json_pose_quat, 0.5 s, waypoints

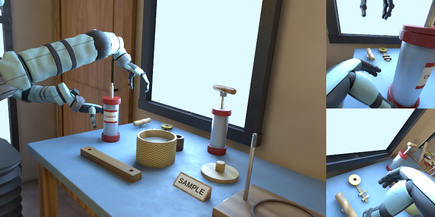R 666 -111 183, 20 6 -98, 35 -94 1, 60, tips 12 3 104, 17 76 106, 4 77 105. L 504 -108 53, 10 -76 -64, -99 -12 0, 81, tips 13 8 104, 18 -87 105, 3 -87 105. Base. Camera -69 -1006 387, 68 69 -24, 72 -69 7
{"right": {"position": [0.666, -0.111, 0.183], "rotation": [0.015, -0.979, -0.175, -0.102], "gripper": 0.060, "thumb": [0.012, 0.003, 0.104], "index": [0.017, 0.076, 0.106], "middle": [0.004, 0.077, 0.105]}, "left": {"position": [0.504, -0.108, 0.053], "rotation": [0.279, 0.679, -0.601, 0.317], "gripper": 0.081, "thumb": [0.013, 0.008, 0.104], "index": [0.018, -0.087, 0.105], "middle": [0.003, -0.087, 0.105]}, "base": [0.000, 0.000, 0.000]}

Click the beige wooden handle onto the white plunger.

{"right": {"position": [0.677, -0.110, 0.112], "rotation": [-0.004, -0.989, 0.014, -0.147], "gripper": 0.038, "thumb": [0.012, 0.014, 0.105], "index": [0.017, 0.065, 0.105], "middle": [0.004, 0.064, 0.105]}, "left": {"position": [0.498, -0.116, 0.051], "rotation": [0.285, 0.668, -0.614, 0.311], "index": [0.017, -0.087, 0.105]}}
